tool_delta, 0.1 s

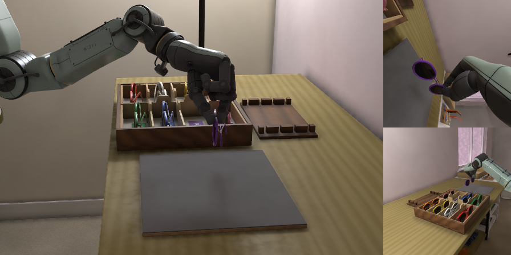R 49 331 963, 11 69 -71, 98 -20 -4, 0, tips 19 46 148, 23 63 150, 8 52 83, -13 48 74. Base. Camera 467, 0 35 94, 100 0 0

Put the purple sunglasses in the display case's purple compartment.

R498500499500500500500t502511496i502489496m500500496r500501497
